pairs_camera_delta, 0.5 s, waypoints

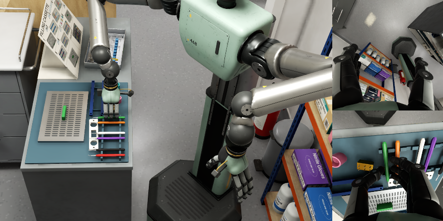R -240 12 1930, -6 76 64, 8 65 -76, 14, tips 0 -17 145, 23 14 146, 0 15 147, -23 15 146. L 191 216 1373, -6 68 73, -67 -57 47, 126, tips 0 76 145, 23 -74 147, 0 -74 147, -23 -74 147. Base. Camera 1487, 6 -68 -73

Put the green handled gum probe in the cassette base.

R: position x=-2 y=+14 z=+14 rotation rx=-0.3 ry=-0.2 rz=+0.2 grip=-1 thumb thumb_x=+0 thumb_y=+0 thumb_z=+0 index index_x=+0 index_y=+0 index_z=+0 middle middle_x=+0 middle_y=+0 middle_z=+0 ring ring_x=+0 ring_y=+0 ring_z=+0 | L: position x=+0 y=+0 z=+0 | base forward=+0 left=+0 turn_left=+0.0
